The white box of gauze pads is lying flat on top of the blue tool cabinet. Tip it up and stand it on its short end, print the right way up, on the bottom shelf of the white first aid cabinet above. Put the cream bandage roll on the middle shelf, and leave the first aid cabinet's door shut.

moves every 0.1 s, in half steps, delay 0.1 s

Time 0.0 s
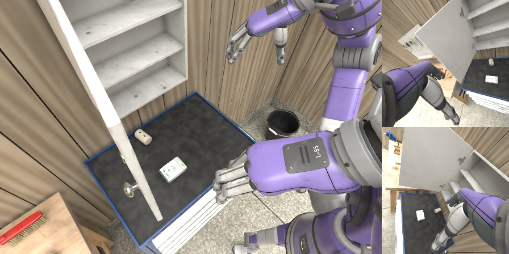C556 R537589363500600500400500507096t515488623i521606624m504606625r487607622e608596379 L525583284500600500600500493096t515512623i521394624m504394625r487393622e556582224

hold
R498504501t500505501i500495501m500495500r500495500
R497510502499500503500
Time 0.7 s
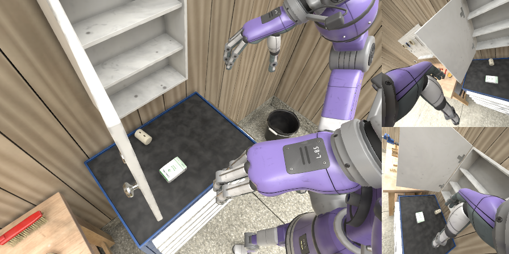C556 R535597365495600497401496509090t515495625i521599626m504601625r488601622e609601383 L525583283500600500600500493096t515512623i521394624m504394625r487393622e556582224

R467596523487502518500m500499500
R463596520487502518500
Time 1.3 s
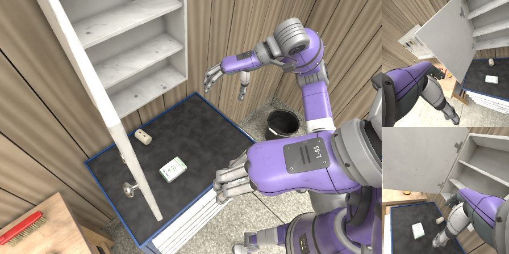C556 R522628370476596484403478512091t515494624i521600625m504600625r488600622e603637402 L526583283500600500600500493096t515512623i521394624m504394625r487393622e556582224

R450596505492504511500e433642494
R451594502496504509500e458618482
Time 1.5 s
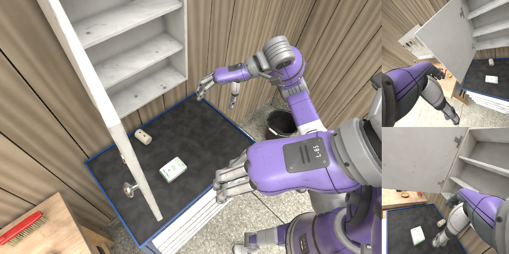C556 R515641371469593480405472515091t515494624i521600625m504600625r488600622e591662403 L525583284500600500600500493096t515512623i521394624m504394625r487393622e556582224

R450596500497506506500
R450594496497508504500
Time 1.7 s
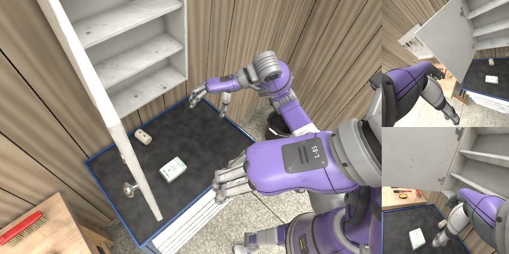C556 R511649371467592480406470516091t515494624i521600625m504600625r488600622e589668401 L525583283500600500600500493096t515512623i521394624m504394625r487393622e556582224

R450594493498512501500
R449592491499514498500
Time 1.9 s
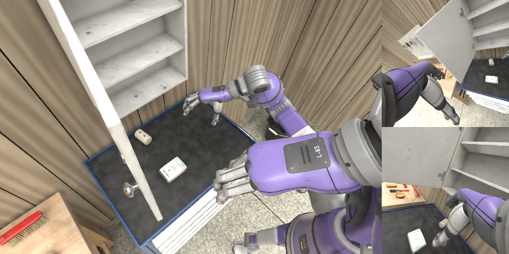C556 R505659370465592480407469520091t515494624i521600625m504600625r488600622e588678399 L526583284500600500600500493096t515512623i521394624m504394625r487393622e556582224

R449594487500518496500
R452592483501522493500
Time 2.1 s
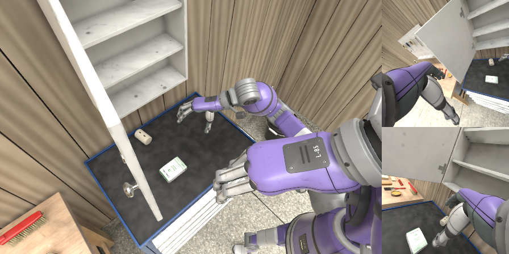C556 R498672369465592482408471527091t515494624i521600625m504600625r488600622e588685396 L525583284500600500600500493096t515512623i521394624m504394625r487393622e556582224

R452596479502526487500e471518484
R452592476502530483500e449522478
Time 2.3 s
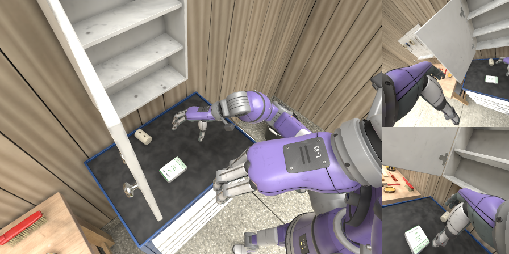C556 R494680367467593485410474534091t515494624i521600625m504600625r488600622e587686395 L526583284500600500600500493096t515512623i521394624m504394625r487393622e556582224

R451590474503534480500e431530467
R452592472503536477500
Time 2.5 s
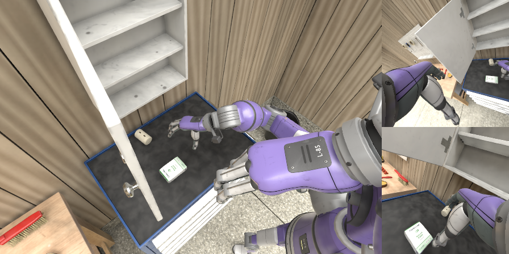C556 R489690365472595489413480544091t515494624i521600625m504600625r488600622e582688393 L526583284500600500600500493096t515512623i521394624m504394625r487393622e557582224

R450586468504538475500
R454580466504538475500
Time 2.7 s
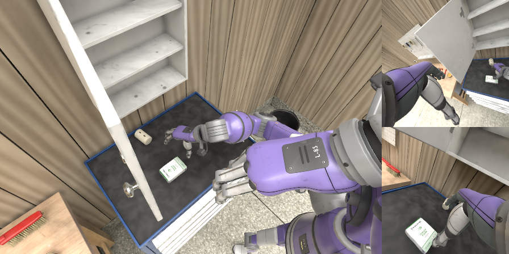C556 R484700361480598494418487556091t515494624i521600625m504600625r488600622e573692388 L525583284500600500600500493096t515512623i521394624m504394625r487393622e556582224

R459568468504532475500
R466556471503528477500
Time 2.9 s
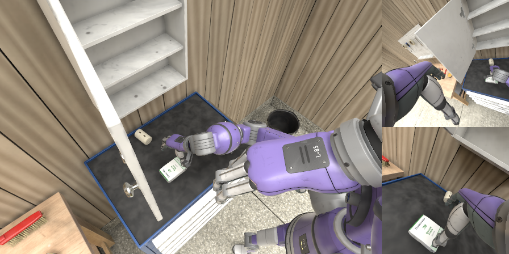C556 R480709358489599497426494567091t515494624i521600625m504600625r488600622e563696380 L525583284500600500600500493096t515512623i521394624m504394625r487393622e556582224

R475538480503520485500
R485522490501510490500
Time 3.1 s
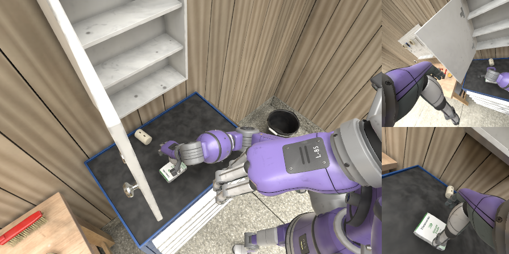C556 R476715354498600500433499574091t515494624i521600625m504600625r488600622e553698371 L525583283500600500600500493096t515512623i521394624m504394625r487393622e556582224

R494510497502504495500
hold
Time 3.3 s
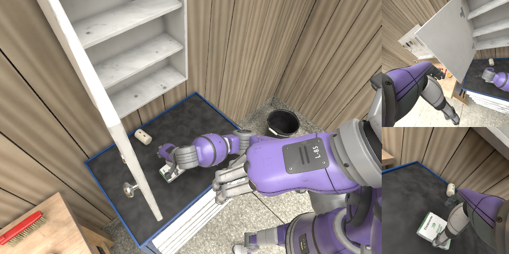C556 R475716354500600500434500575091t515494624i521600625m504600625r488600622e552698370 L525583283500600500600500493096t515512623i521394624m504394625r487393622e556582224

hold
Rt500501500i500499500m500499500
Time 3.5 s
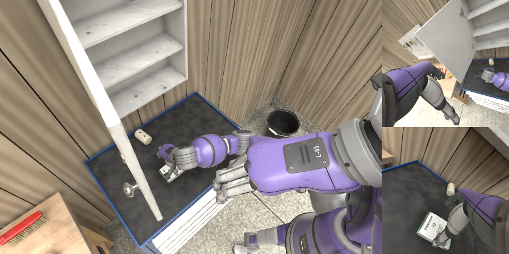C556 R475716354501600500435500576091t515494624i521600625m504600625r488600622e552698370 L525583283500600500600500493096t515512623i521394624m504394625r487393622e556582224

R502510499t500503500r500496500
R503524501498500501500t500507501i500496501m500498500
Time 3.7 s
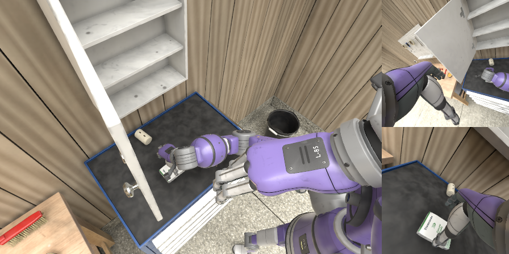C556 R475716354501600500435500576090t515495624i521599625m504599625r488600622e552698370 L525583283500600500600500493096t515512623i521394624m504394625r487393622e556582224

R503544501t500501500i500499500m500499500
R503558498499500503500t500505501i500497500m500498500
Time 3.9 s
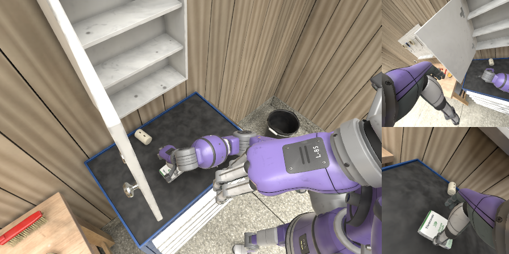C556 R475720354500600500435500576084t515498625i521597626m504598625r488597622e553699370 L525583283500600500600500493096t515512623i521394624m504394625r487393622e556582224

R503558498t500499500i500500499m500498500
R502546499t500503500i500499500m500499500r500496500
